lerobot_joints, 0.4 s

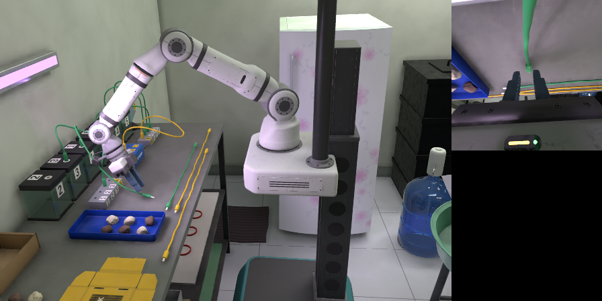R joints -20 51 88 9 66 13, 528 208 852, -45 -1 -89, 3 -100 -1, 21. Torso joints 518. Base. Camera 7 1367 1518, 17 -90 -41, -99 -16 -5
{"j1.pos": -20.2, "j2.pos": 51.4, "j3.pos": 88.0, "j4.pos": 9.3, "j5.pos": 66.4, "j6.pos": 12.6, "grip.pos": 19, "t1.pos": 517.6, "forward.pos": 0.0, "left.pos": 0.0, "turn_left.pos": 0.0}

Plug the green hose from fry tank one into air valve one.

{"j1.pos": -20.2, "j2.pos": 52.6, "j3.pos": 90.5, "j4.pos": 9.7, "j5.pos": 63.4, "j6.pos": 11.8, "grip.pos": 19, "t1.pos": 517.6, "forward.pos": 0.1, "left.pos": 0.0, "turn_left.pos": 0.0}
